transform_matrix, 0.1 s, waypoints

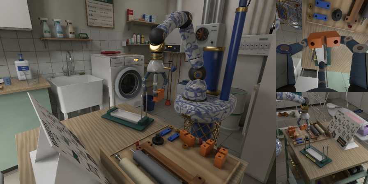R 451 -28 230, 0 1 -100, 93 -38 0, 85, tips 0 -42 147, 46 26 148, -49 28 147. Base. Camera 999 416 444, -66 -68 -30, -72 69 1
matrix: 0.378 0.926 0.003 0.451 0.926 -0.378 0.007 -0.028 0.008 0.000 -1.000 0.230; gripper: 0.085; thumb: 0.000 -0.042 0.147; index: 0.046 0.026 0.148; middle: -0.049 0.028 0.147
base: 0.000 0.000 0.000

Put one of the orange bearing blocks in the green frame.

matrix: 0.374 0.928 -0.002 0.460 0.928 -0.374 -0.001 -0.110 -0.001 -0.002 -1.000 0.249; gripper: 0.069; thumb: 0.000 -0.025 0.143; index: 0.030 0.005 0.144
base: 0.000 -0.001 0.000
